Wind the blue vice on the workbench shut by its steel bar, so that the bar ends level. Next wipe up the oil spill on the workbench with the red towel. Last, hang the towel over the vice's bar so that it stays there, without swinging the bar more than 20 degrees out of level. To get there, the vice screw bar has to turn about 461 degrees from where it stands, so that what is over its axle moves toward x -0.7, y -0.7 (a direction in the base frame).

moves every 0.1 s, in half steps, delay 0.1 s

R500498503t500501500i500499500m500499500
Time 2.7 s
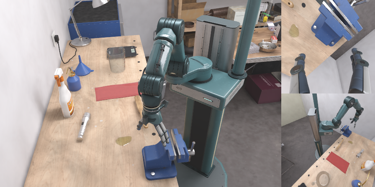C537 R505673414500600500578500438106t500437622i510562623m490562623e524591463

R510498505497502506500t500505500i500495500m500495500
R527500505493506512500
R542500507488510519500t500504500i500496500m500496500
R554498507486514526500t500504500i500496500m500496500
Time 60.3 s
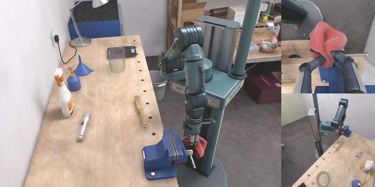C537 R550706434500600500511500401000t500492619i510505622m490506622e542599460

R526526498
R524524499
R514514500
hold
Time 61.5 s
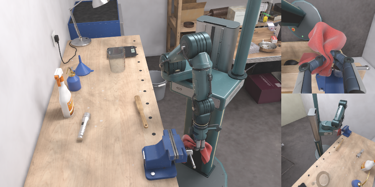C537 R555711433500600500511500401000t500492619i510505622m490506622e546603456

hold
hold
hold
hold
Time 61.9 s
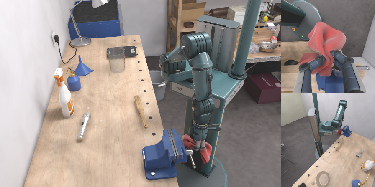C537 R555711433500600500511500401000t500492619i510505622m490506622e546603456

hold
hold
hold
hold
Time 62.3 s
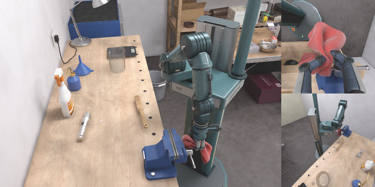C537 R555711433500600500511500401000t500492619i510505622m490506622e546603456

hold
hold
hold
hold
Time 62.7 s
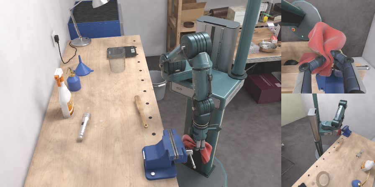C537 R555711433500600500511500401000t500492619i510505622m490506622e546603456

hold
hold
Rt500511494i500491495m500490495
Rt500486504i500517503m500516503
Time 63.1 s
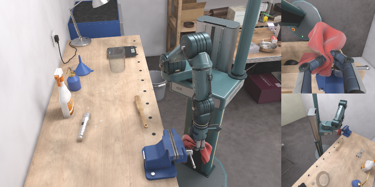C537 R555711433500600500511500401000t500492619i510505622m490506622e546603456

Rt500465504i500537502m500534502
Rt500460503i500537502m500535502
Rt500471500i500530499m500530499
Rt500487498i500515498m500516498
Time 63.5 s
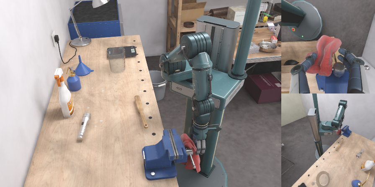C537 R555711433500600500511500401068t500456623i510540624m490538624e546603456

Rt500497499i500506499
hold
Rm500501500
hold
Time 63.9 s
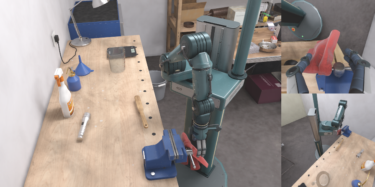C537 R555711433500600500511500401077t500454622i510546623m490546623e546603456

hold
hold
hold
hold
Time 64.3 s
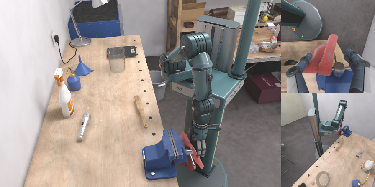C537 R555711433500600500511500401078t500454622i510546623m490546623e546603456

hold
R500496503
R503482503
R505466506
